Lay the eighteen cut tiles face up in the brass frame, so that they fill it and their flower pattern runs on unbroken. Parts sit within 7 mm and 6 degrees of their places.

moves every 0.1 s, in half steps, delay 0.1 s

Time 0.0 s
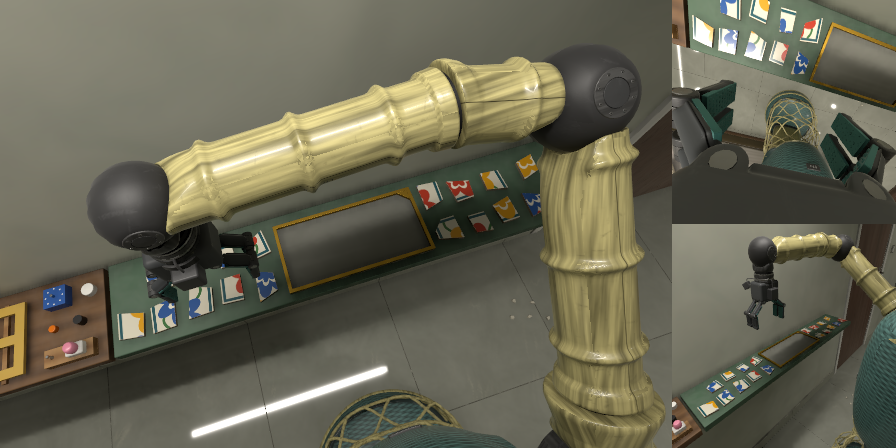C565 R447642296500600500595500530112e563588328

hold
B495500506
B485500520
R500498494 B475499535
B472499539
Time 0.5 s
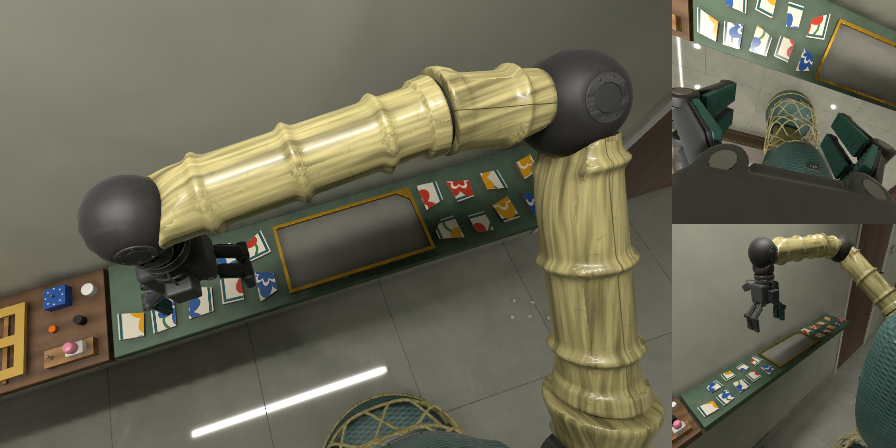C565 R443642286500600500594501535112e558588324

R497500495 B479499528
hold
R503502510
hold
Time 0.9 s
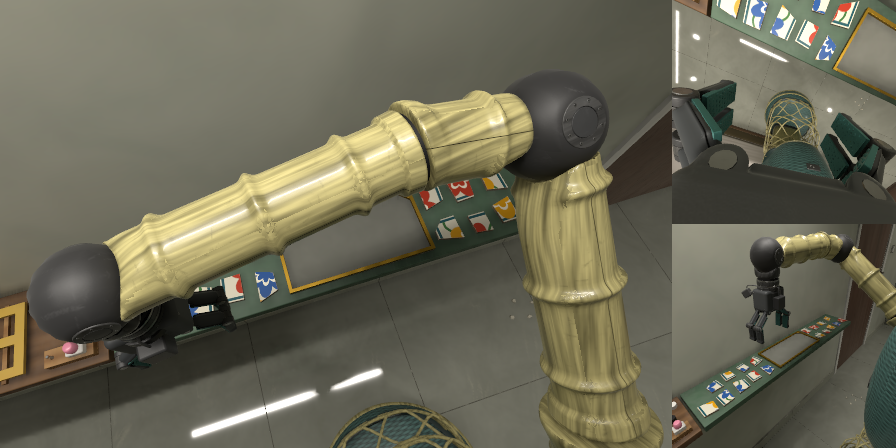C565 R440643276500600500592500540112e553588320

hold
hold
hold
R496502505
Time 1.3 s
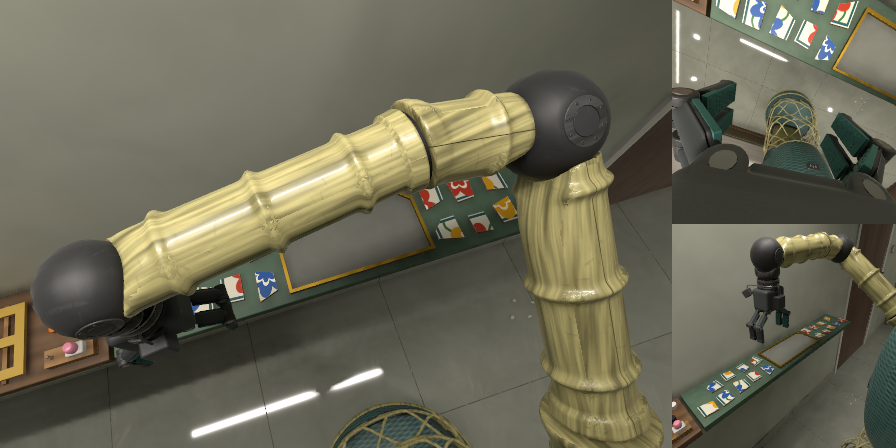C565 R441642276500600500592500540112e553588320

R488506510
R469518531500504500500
R450528552500506500500
R437536566500506500500
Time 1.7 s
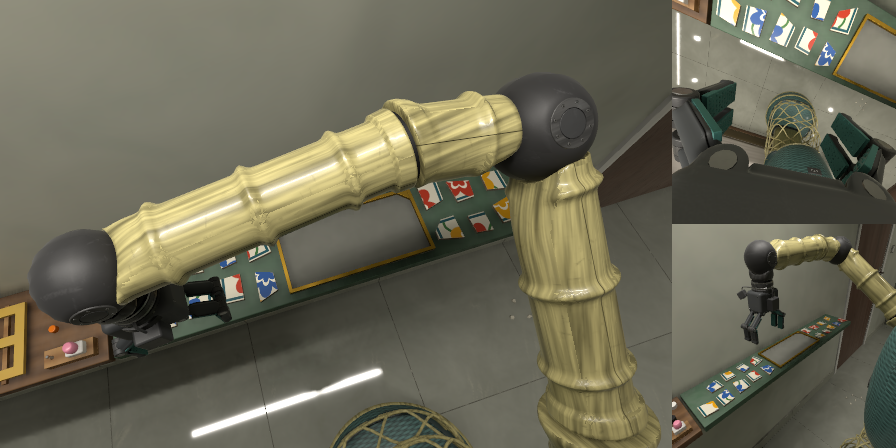C565 R434646282500600500593500538112e549591321

R431538568500506500500
R431540570500508500500
R432540573502508501500
R433538571502506501500
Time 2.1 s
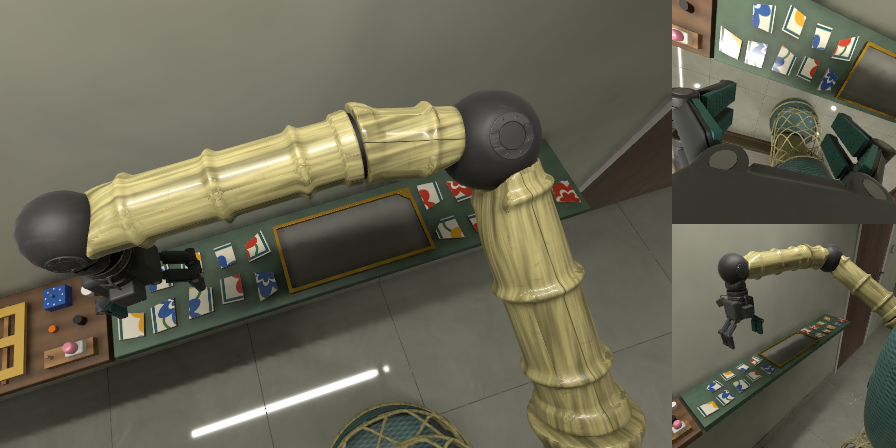C565 R420654297501600499594500533112e538599322

R437536566501506503500
R448530553501506503500
R463522542
R478512524504502501500
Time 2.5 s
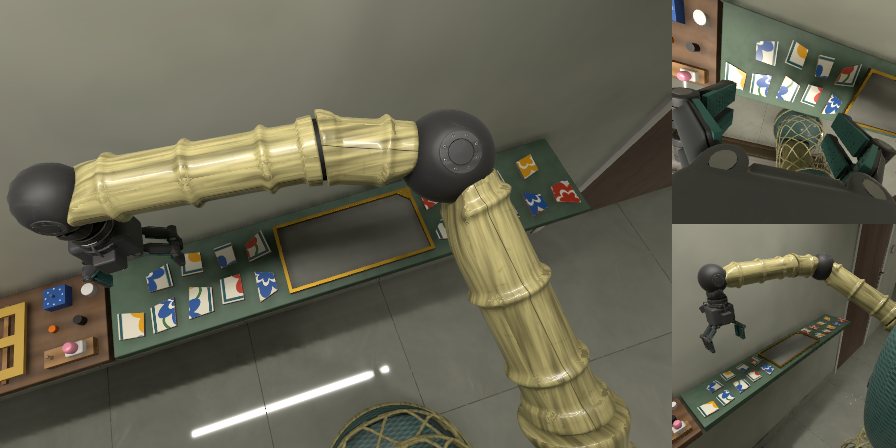C565 R409661308501600499595500530112e530605322

R489504511
hold
hold
hold
hold
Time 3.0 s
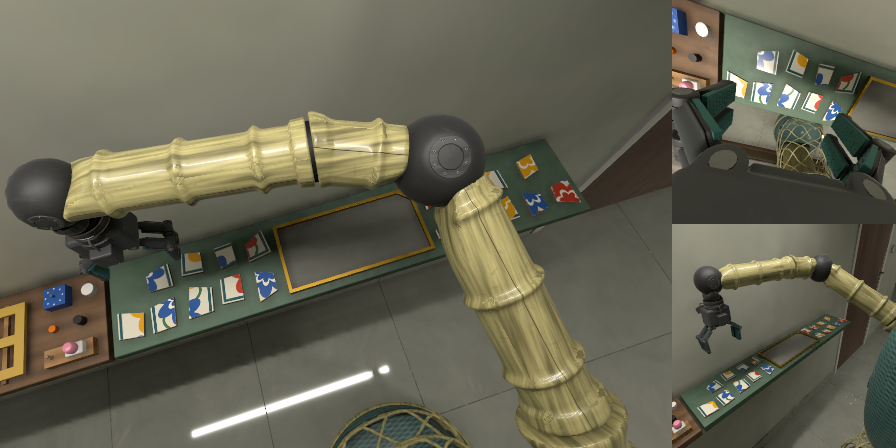C565 R407662310500600500596500529112e527606321

hold
R501500498
hold
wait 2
R506500502
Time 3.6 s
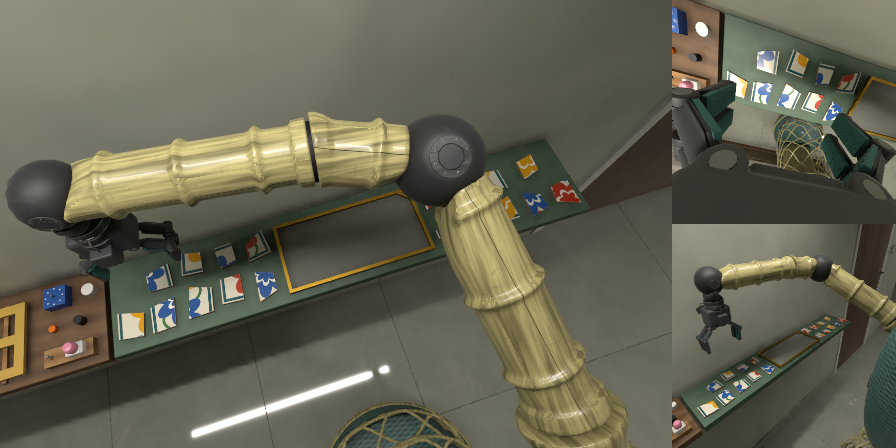C565 R407662310500600500596500529112e527606321

R516500504
R544498513
R571498521e571486527
R590498528
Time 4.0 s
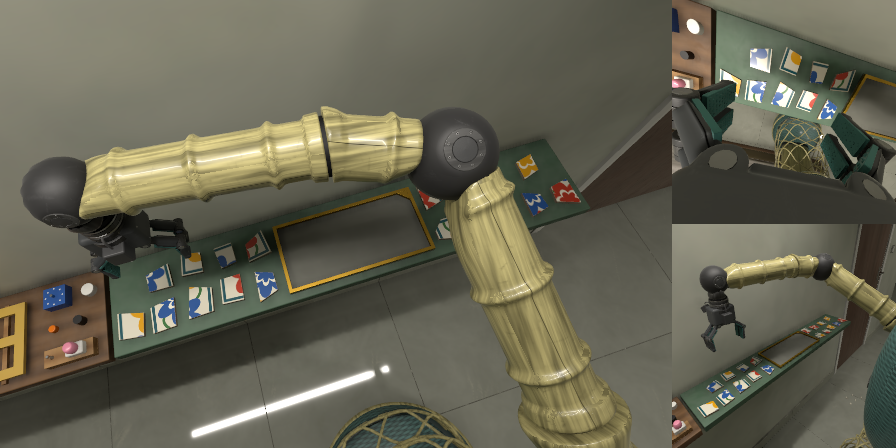C565 R416662312500600500596500529112e536604325

R598498529
R598500529
R598500529
R596500528
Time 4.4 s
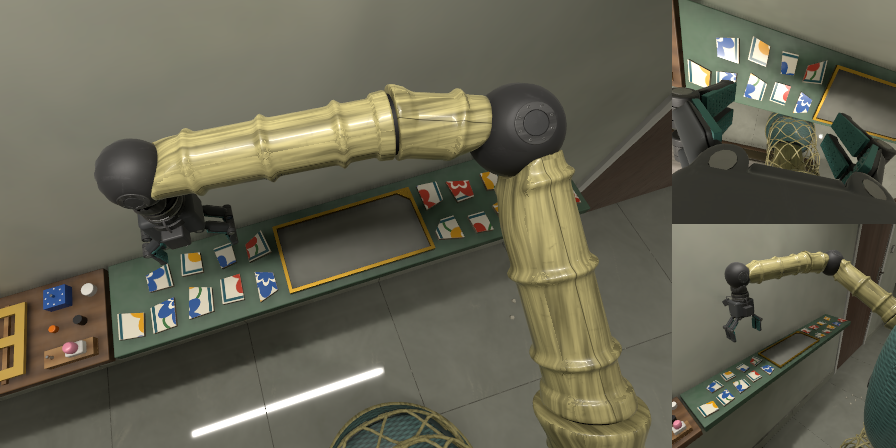C565 R437662319499600501596501529112e557603331

R593500527
R575500522
R556500517
R531500509
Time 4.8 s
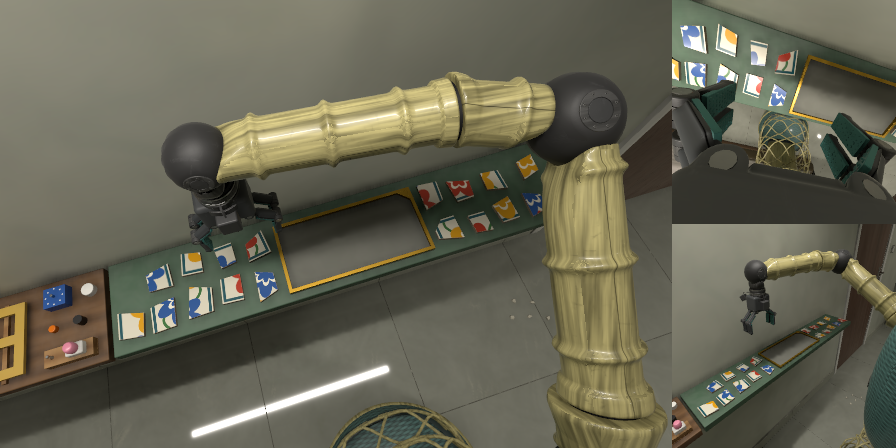C565 R453662324499600500596501529112e574604335

R514498503
hold
hold
hold
R506500502
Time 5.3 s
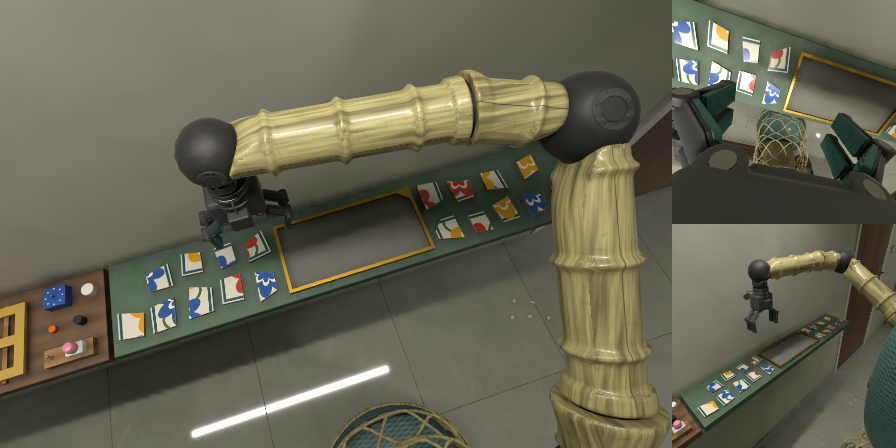C565 R455662324500600500596500529112e575604335

R519500505
R554500516
R587500524
R610498531
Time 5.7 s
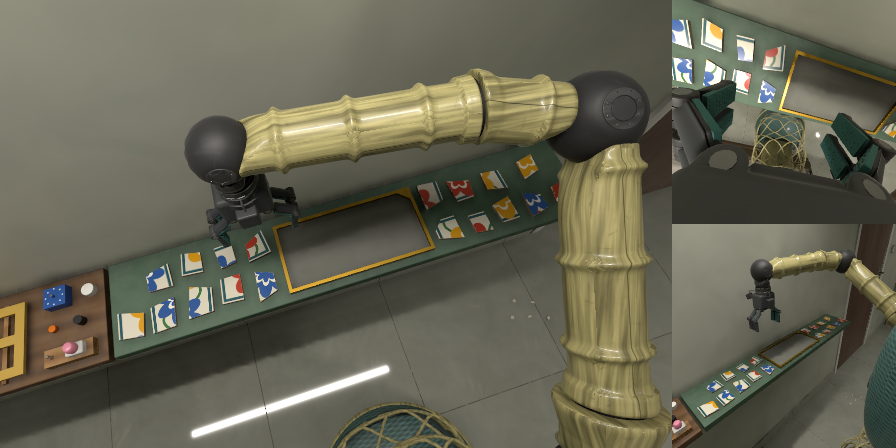C565 R463662327500600500596500529112e586605336

R616498533498500499500
R618500534
R620502534
R620502533
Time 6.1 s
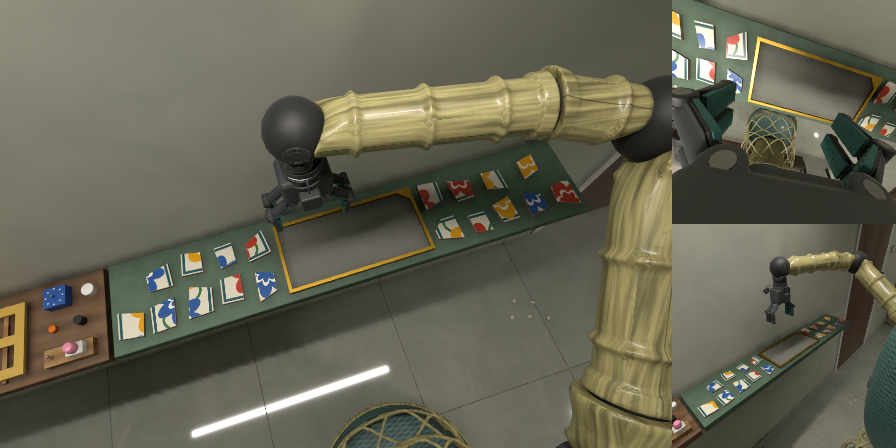C565 R488662334499600500596500529112e612609334

R620500533
R620498535
R620498535
R620500535
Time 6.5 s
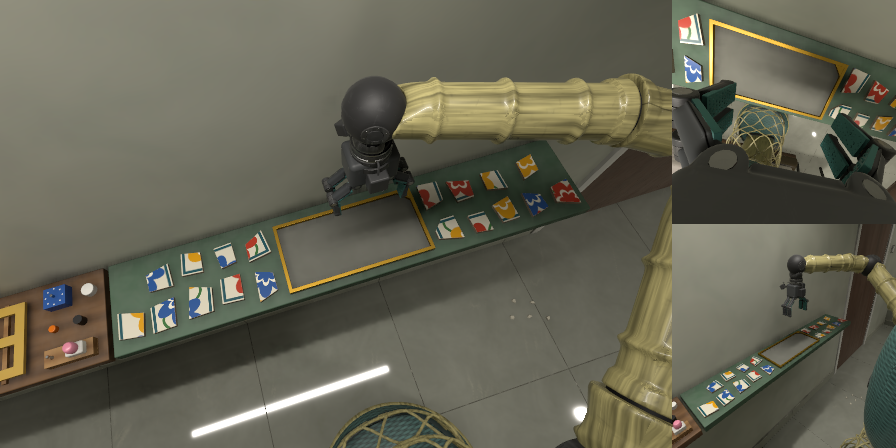C565 R513662341499600500596501529112e636615328

R620502535
R618500534e597544460
R618498534e591546457
R616500533e585546455
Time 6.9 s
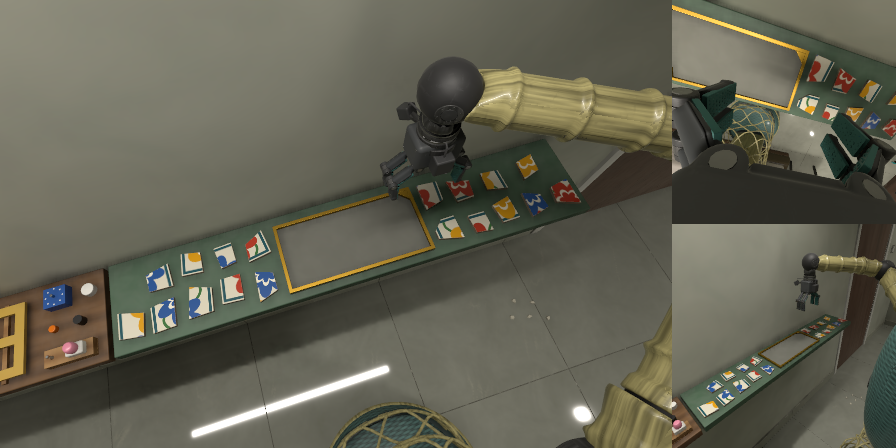C565 R539662349499600500596501529112e658625320

R608500530
R589500525
R566500518
R536500512500500500500
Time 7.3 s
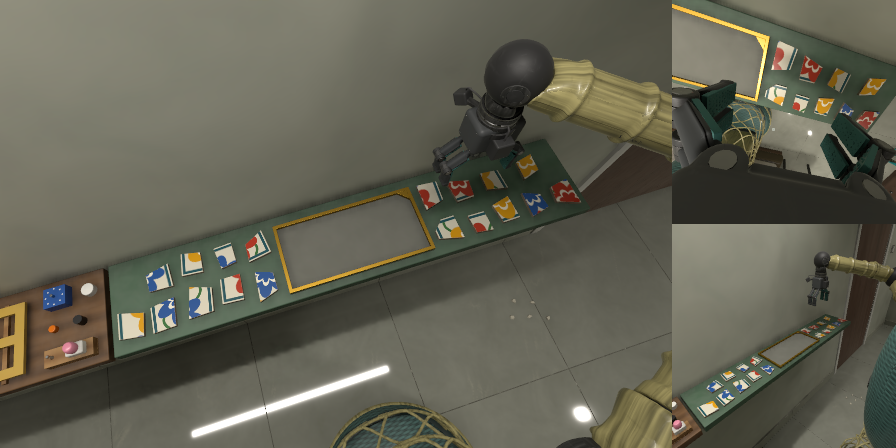C565 R561662355500600500596500529112e671632311

R517498506
hold
hold
hold
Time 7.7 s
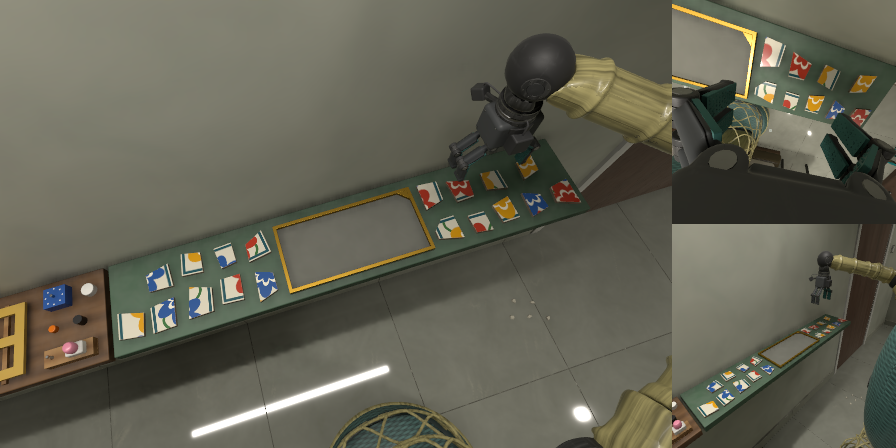C565 R564662356499600500596501529112e672633310

hold
R504500500
R516500504
R543498510
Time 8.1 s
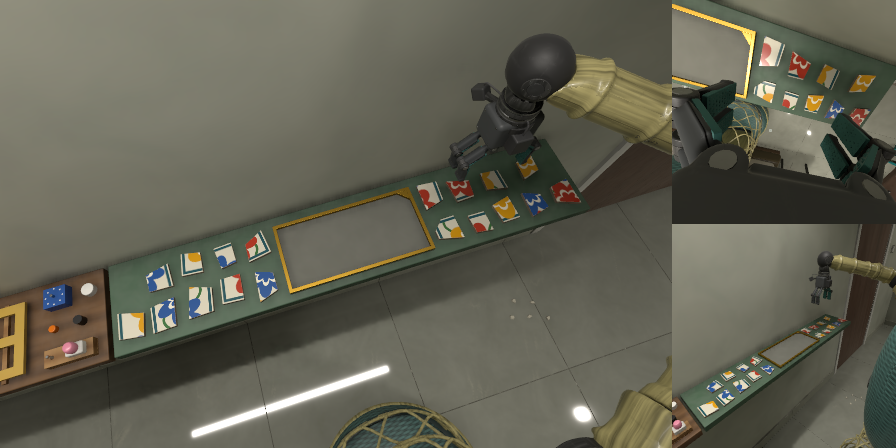C565 R566662357500600500596500529112e673633310

R570498518
R588500522
R594502523
R594500523
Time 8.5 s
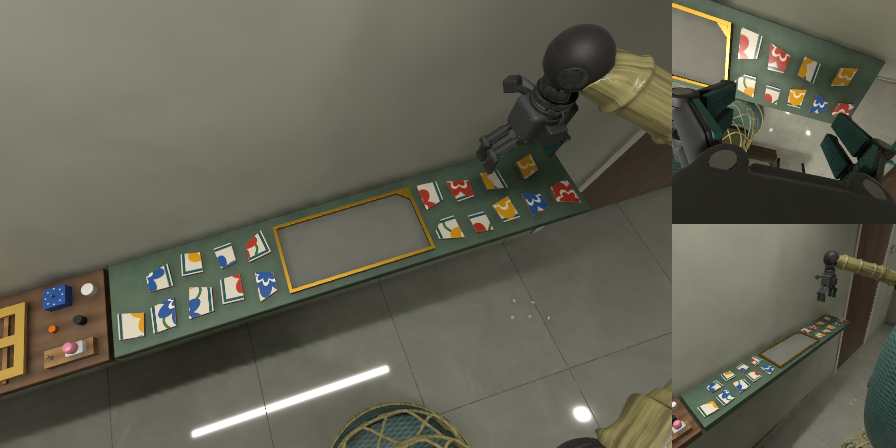C565 R583662361499600500596501529112e682640302

R594498523
R592500522
R588500521
R572500519
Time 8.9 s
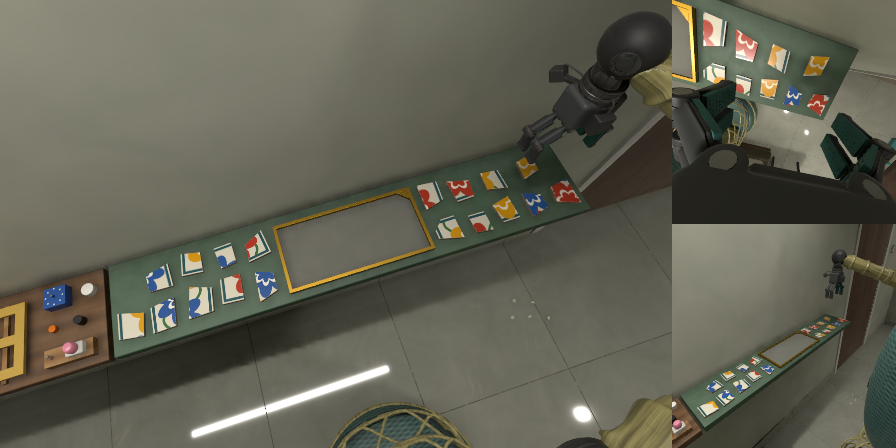C565 R603662366499600499596501529112e690647294

R553498514
R529498507
R512498502
hold
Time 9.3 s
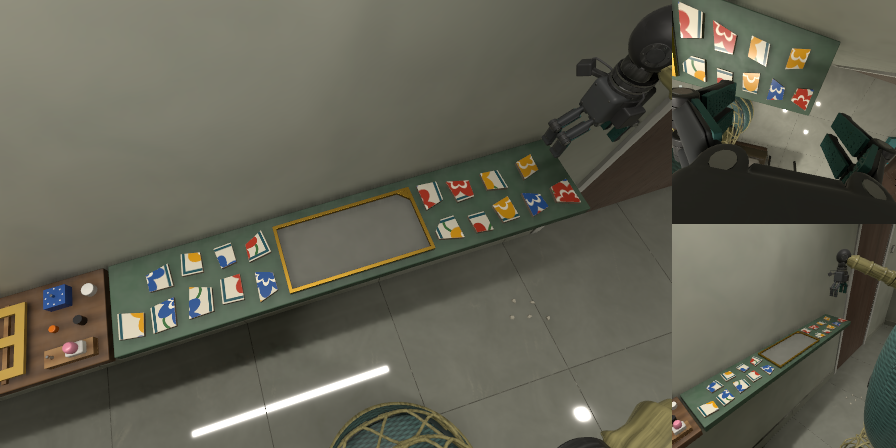C565 R612662368499600500596501529112e692649291

hold
hold
hold
R493502497501500498460
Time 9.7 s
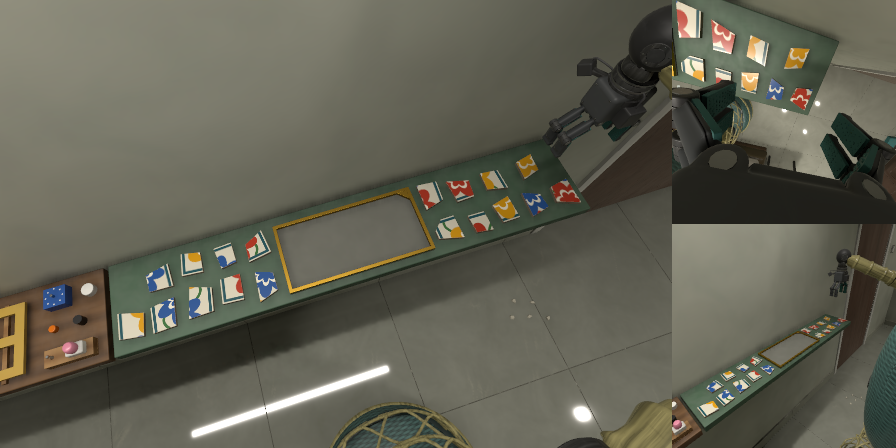C565 R612662368500600500596500529112e692649291

R486508492501500498460
R463524484501500498460
R442538474500498500471
R425548467
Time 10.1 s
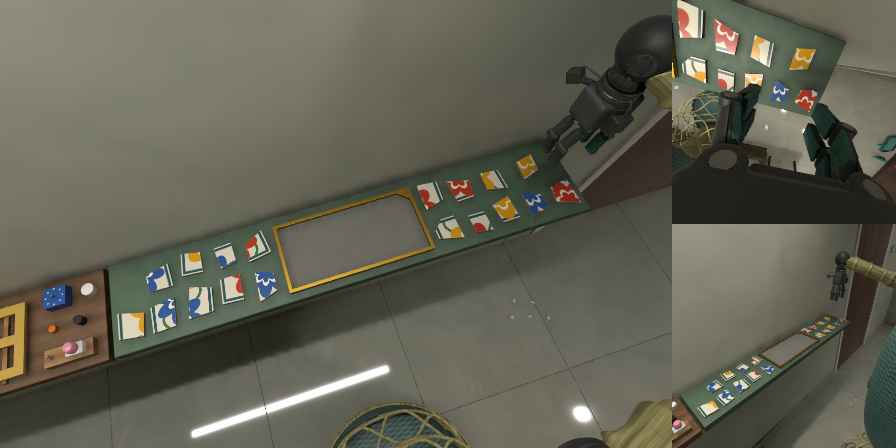C565 R606666366501600500596499529064e692649291

R419552465
R418554463e482500525
R418554463
R418556463499498502500
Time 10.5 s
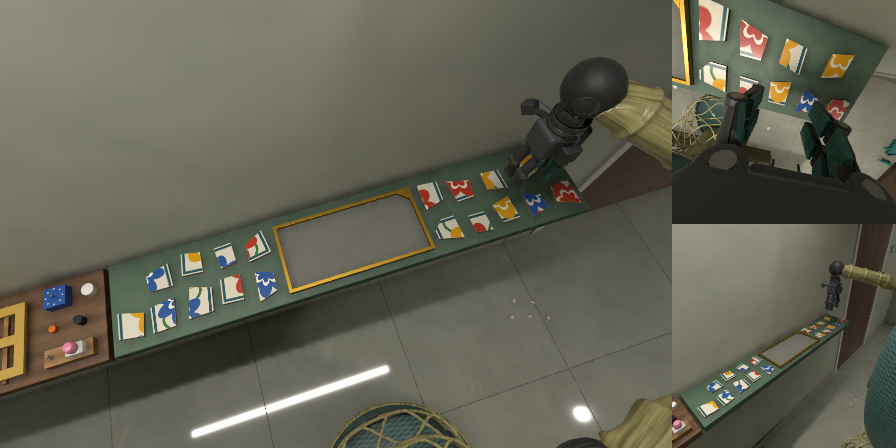C565 R588679358501600500595499530060e688648297

R418556463
R418554463500498500500
R419554465
R421554466
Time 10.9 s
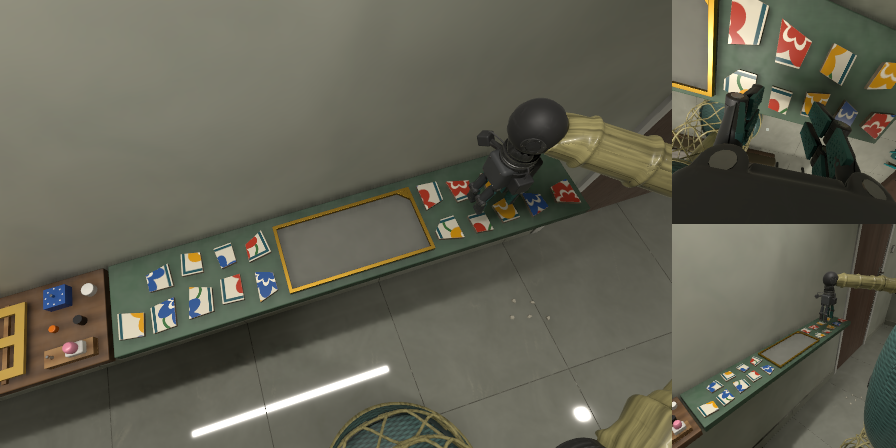C565 R570691350502600500595498531060e681645305

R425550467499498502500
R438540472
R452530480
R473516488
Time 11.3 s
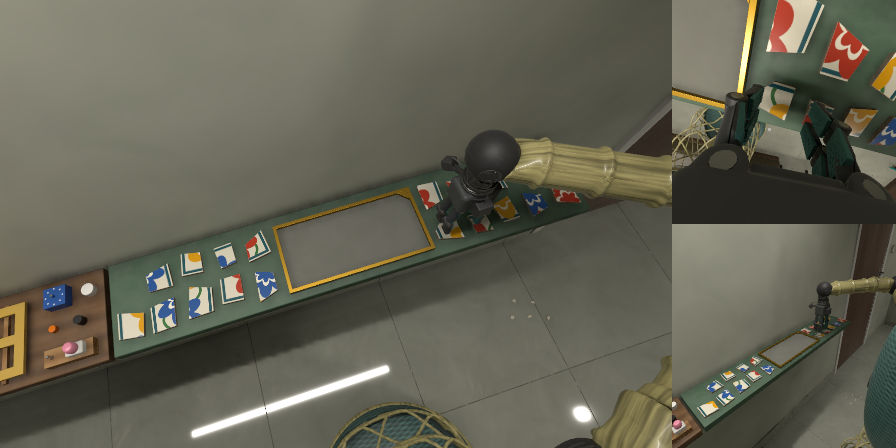C565 R557700344502600500595499532060e673642312

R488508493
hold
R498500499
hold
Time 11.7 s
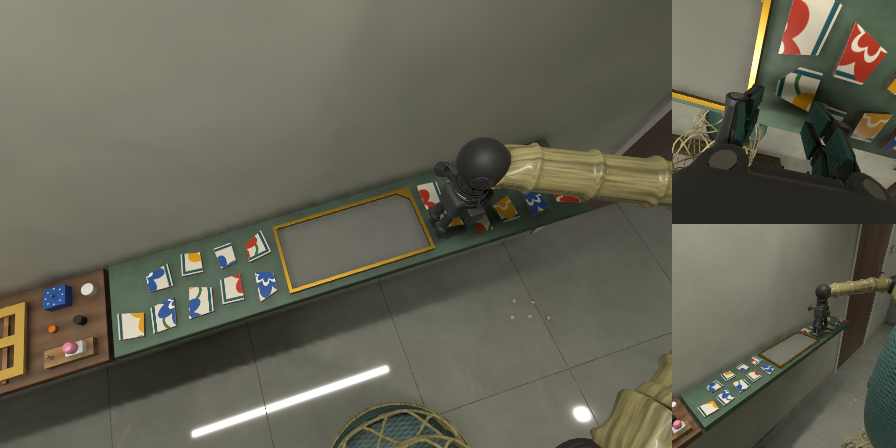C565 R556701343501600500595499532060e672642313

hold
R499498504500498500500
R499498513
R501500526500494500500
R504500536500492500500e496506505
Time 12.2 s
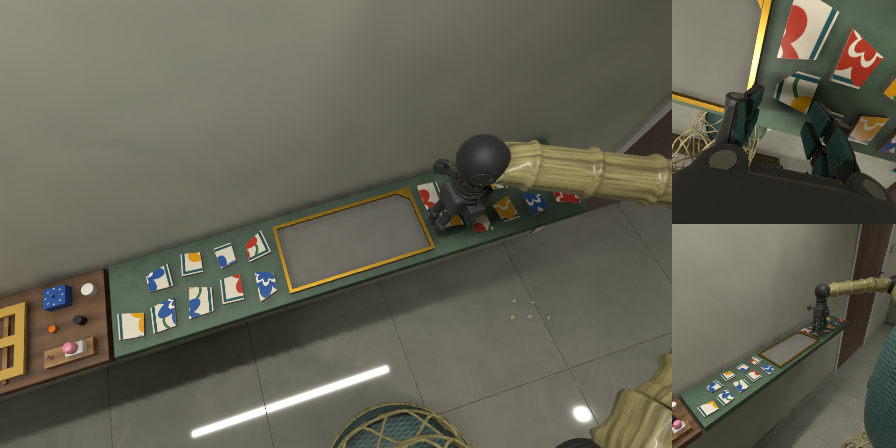C565 R556701346501600500594499534060e672642314

R505498527500494500500e499508504
R501498513
hold
hold
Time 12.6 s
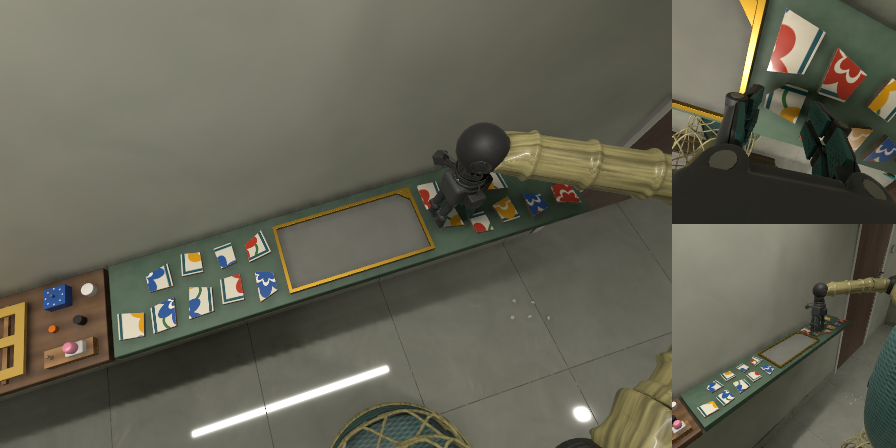C565 R556701350501600500593499537060e671643314

hold
hold
R500510500
R498520499
R499526497
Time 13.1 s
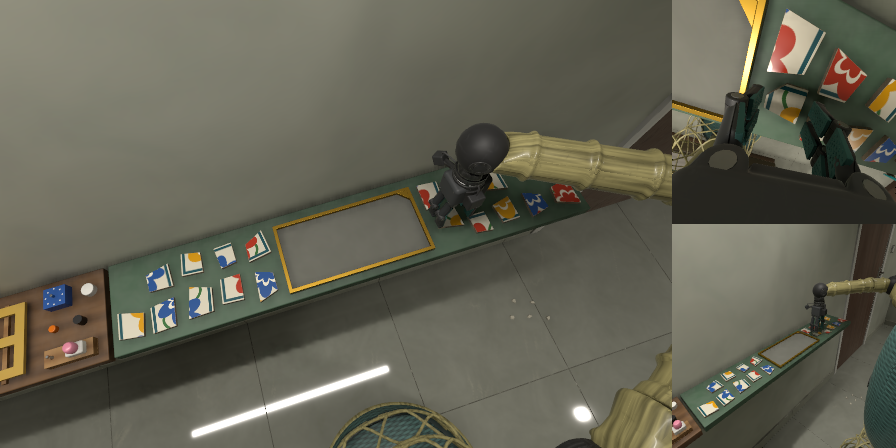C565 R556702350501600500593499537060e671643314

R500526500
R500522500502500501500
R498516499
R499510497
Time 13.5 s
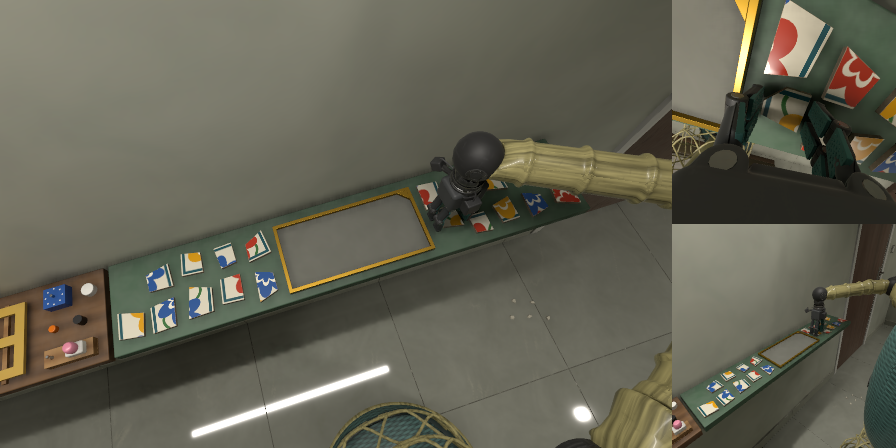C565 R557707350501600500593499537060e671645315

hold
hold
R500500500500500500491
hold
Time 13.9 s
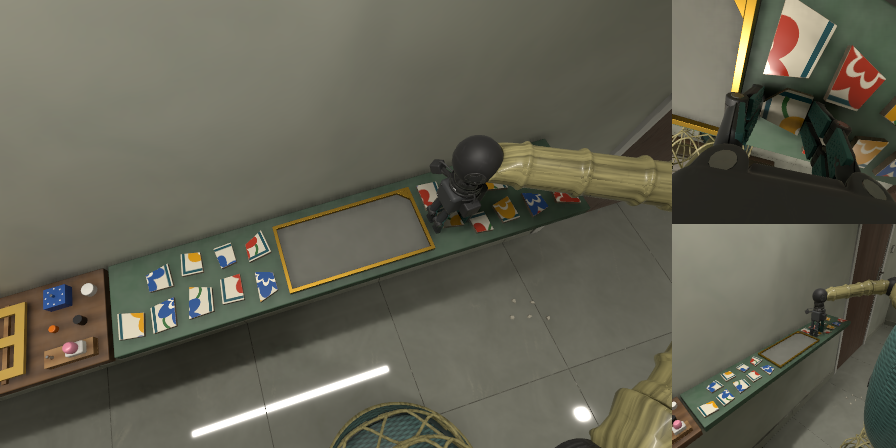C565 R556708350501600500593499537060e671645315

hold
R498500499
R498498499500500500495
R498494499
R498486499
R500476500
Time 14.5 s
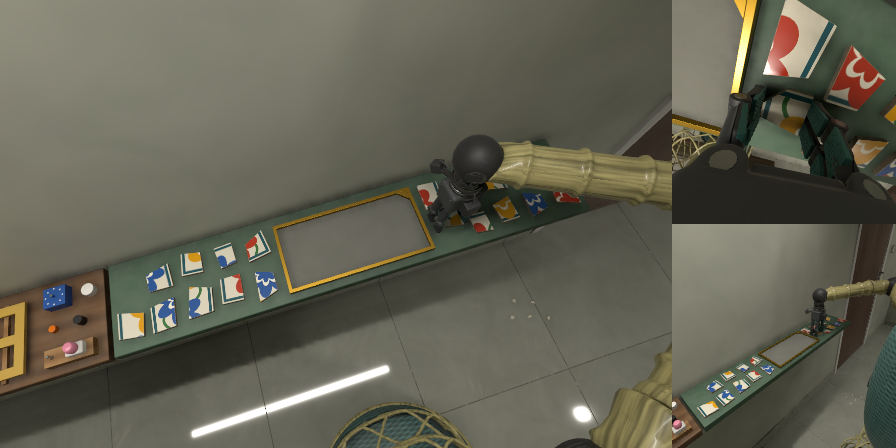C565 R556708350500600500593500537056e671644314

R500472500
R498480499
R498492499
hold
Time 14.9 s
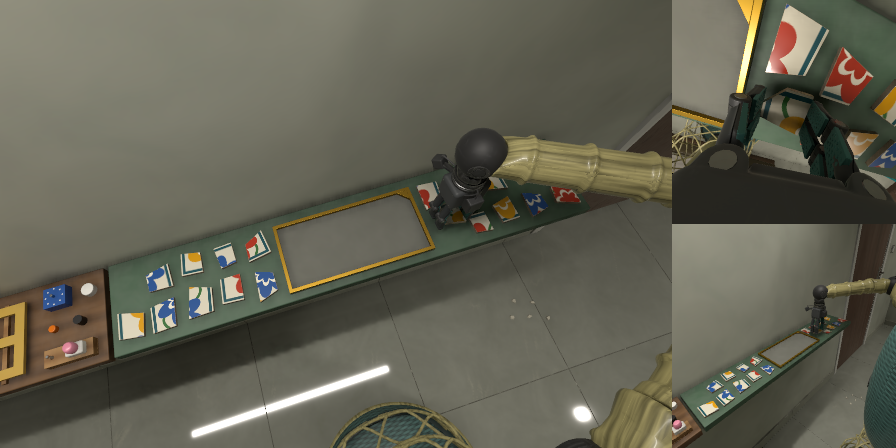C565 R556703350500600500593500537056e671643314

hold
R498492499500504500500
R493484502500510500500
R483480504500524500500
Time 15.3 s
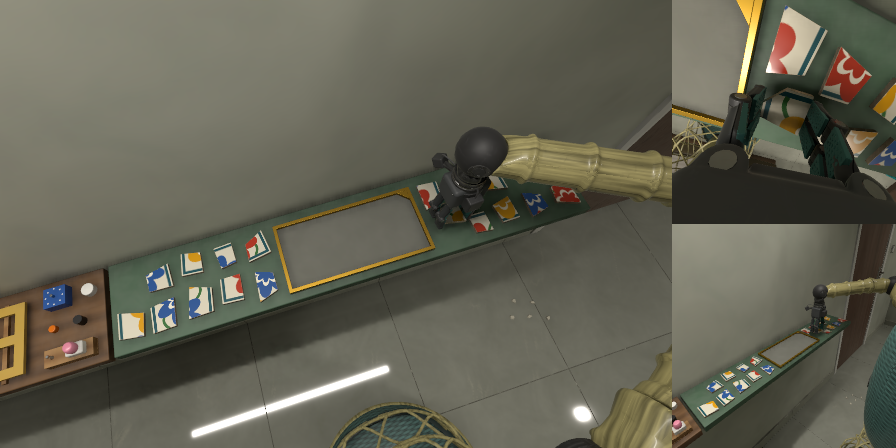C565 R556702350500600500594500534056e671643314

R472482506500540500500
R467484509500552500500
R465486508500556500500e468486522
R464492510500558500500e468488522
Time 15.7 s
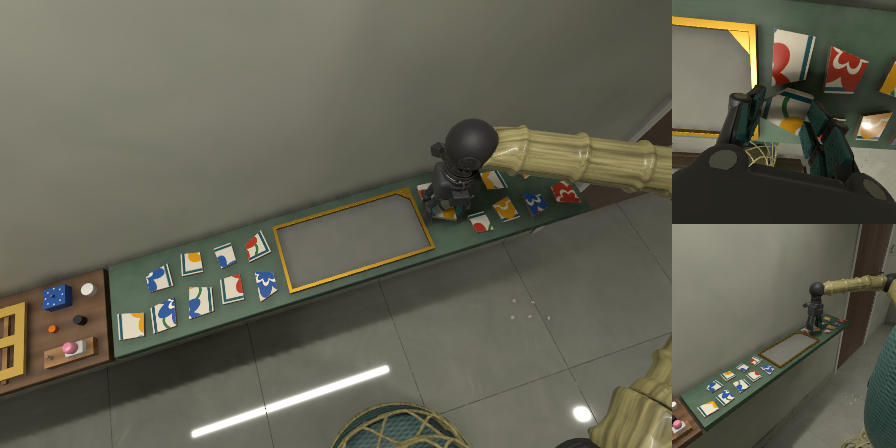C565 R551699352500600500600500504056e667639317

R464498510500558500500e468490522
R464500510500558500500
R464498510502558501500
R464498510502558501500
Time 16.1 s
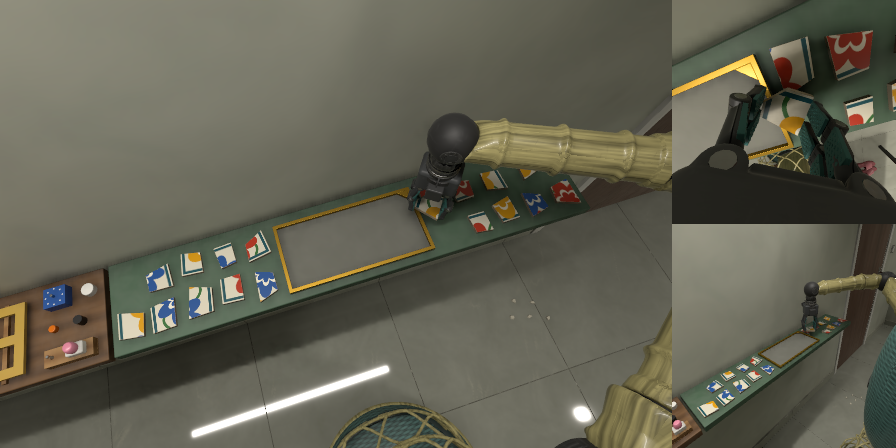C565 R542699354500600500590499456056e658636323

R464498510500558500500
R464500510500558500500
R466500511500558500500
R467502509500556500500
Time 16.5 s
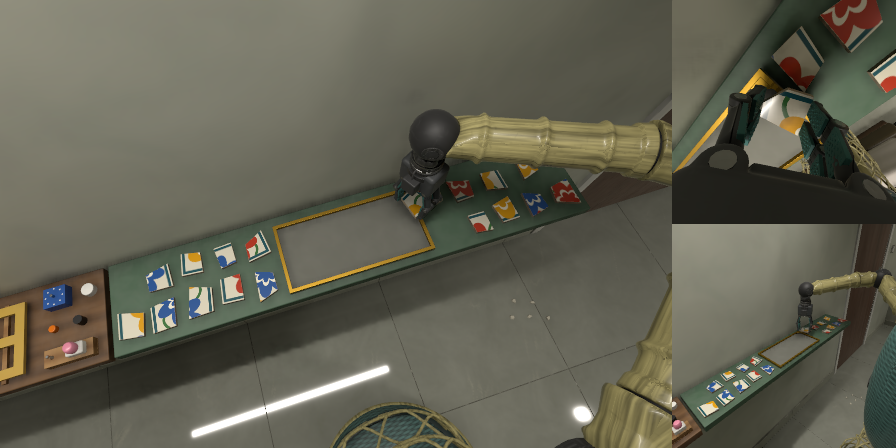C565 R535699356501600500567499426056e653633326

R467508509500552500500e470494517
R472514506500544500500e475500514
R481514506502532501500e481502510
R489510502502518501500
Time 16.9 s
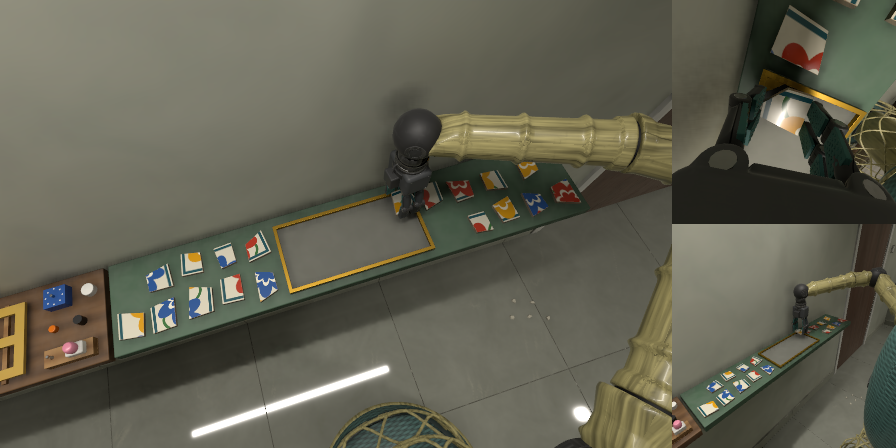C565 R529701358500600500535500406056e645631330

R494508500500508500500
R498506499
hold
hold
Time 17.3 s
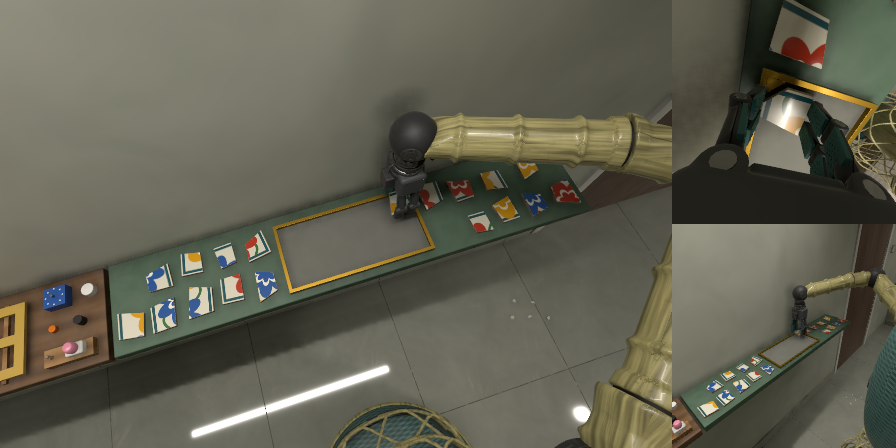C565 R528703359500600500531499405056e645631330

hold
R500504500500502500500
R500508500
R500510500
R500508500
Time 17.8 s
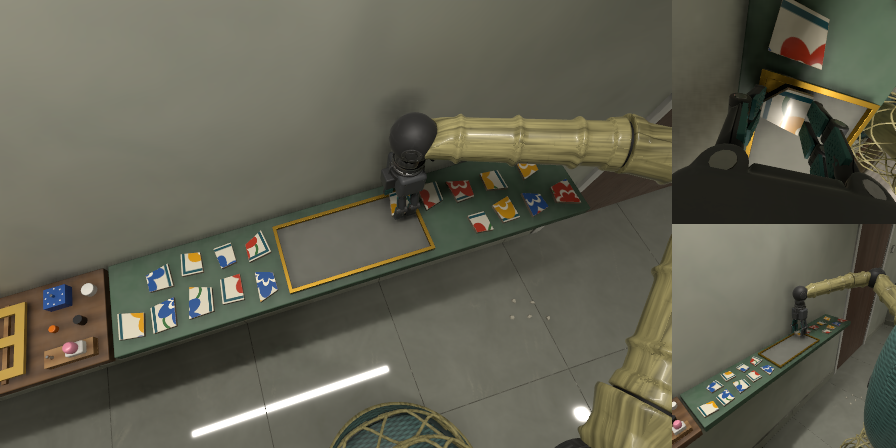C565 R528704359500600500530499405056e645632330

R498508499
R498508499
R500506500
R501502503
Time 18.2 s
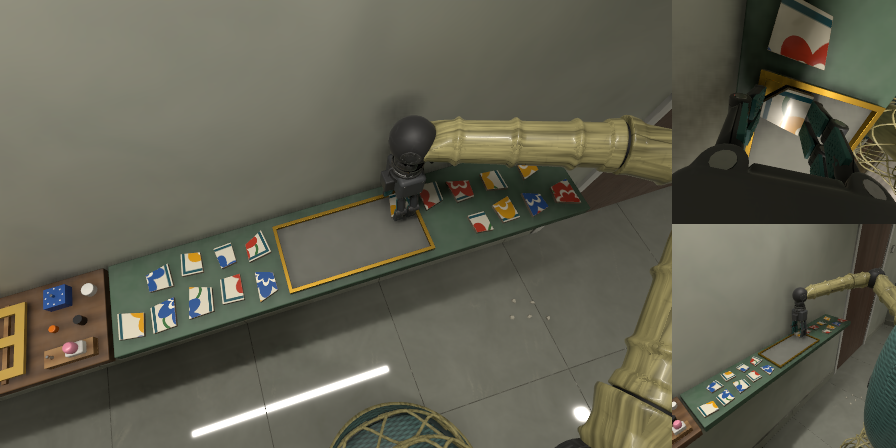C565 R528706359500600500530499405056e644632331

R501500503
hold
hold
hold
R498500499500500500515
